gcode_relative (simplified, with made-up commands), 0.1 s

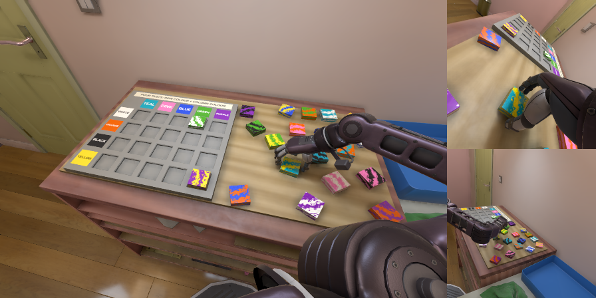R 305 -391 911, 0 0 -100, 82 57 0, 61, tips 13 2 104, 20 76 105, 5 76 105, -8 34 56, -18 32 50. Base. Head -31 50. Camera 116 -44 1384, 56 -33 -76, -52 -86 0

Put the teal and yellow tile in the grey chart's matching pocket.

G91 G1 X0.0 Y-0.1 Z-0.7 A0.0 B0.0 C0.0 S39.6
M100 (thumb) 0.0 6.0 0.0
M100 (index) 0.0 -5.9 0.0
M100 (middle) 0.0 -5.9 0.0
